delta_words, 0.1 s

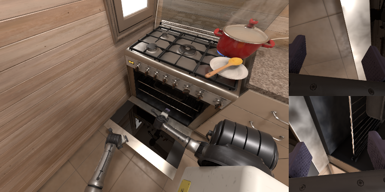R 185 832 383, 44 62 65, 35 -79 51, 94. L -181 834 152, 2 100 7, 88 -5 48, 94. Base. Head -54 55. Camera 1025, 0 82 58, 100 0 0

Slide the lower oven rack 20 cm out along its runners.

R right 2 near 1 tipaway 0 L right 2 near 1 B539500500
